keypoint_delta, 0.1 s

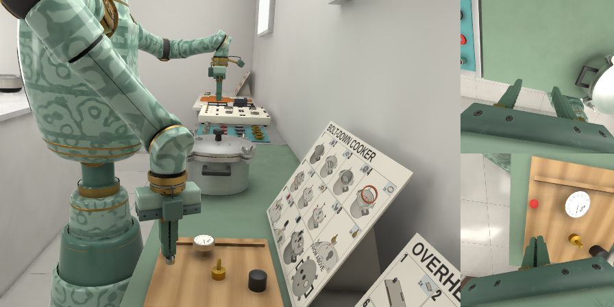R -102 357 604, 0 100 0, 92 -1 38, 2. L -39 168 1453, 0 100 0, 2 0 -100, 60. Base. Camera 422, 1 27 96, 100 -4 0

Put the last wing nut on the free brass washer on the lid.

R515481558503501501494501498 L500500500 B500500500
